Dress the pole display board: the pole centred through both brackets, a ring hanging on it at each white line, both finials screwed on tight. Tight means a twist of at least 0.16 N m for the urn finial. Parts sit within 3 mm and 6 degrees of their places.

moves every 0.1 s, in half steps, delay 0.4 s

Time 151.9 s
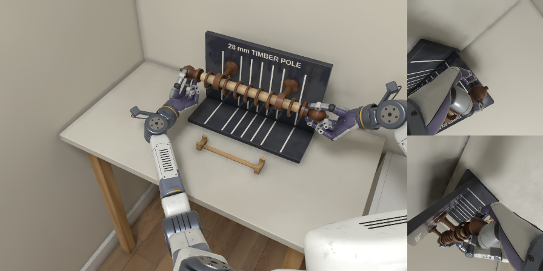C545 R572670442413500549510598518027t515526624i524569625m506570624r490543556l478542551e638669340 L485671491537433564466426442042t514481624i524424625m507425626r490457556l478459551e484705368

R500500500583500456500 L497482502416498547500l501502502
R499500498573500462500e502544478 L497484502427500541500t501500500r500501506l501501505
R499500498558500468500 L499488503441500533500e544374563
R500500500547500474500 L502490503449500528500r500501504e560380551
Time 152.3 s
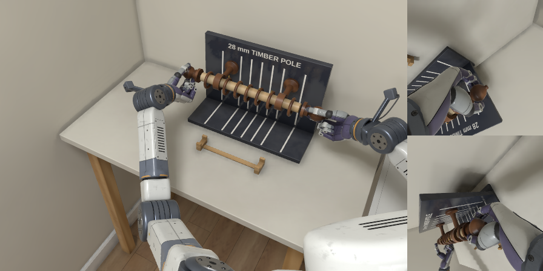C545 R572670442413500549538565566027t516526624i524568625m506569624r490543556l478542551e645676333 L485670491550491586495400492043t514482624i524424625m507424626r490458557l478460552e468688375

R501500502542500477500 L505490504456500524500r500500502l500500502
R501502502529502486500i499499500 L504492500472500516500r500500502l500500502
L503498498488500507500
Ri500499500 L500502500r500500502
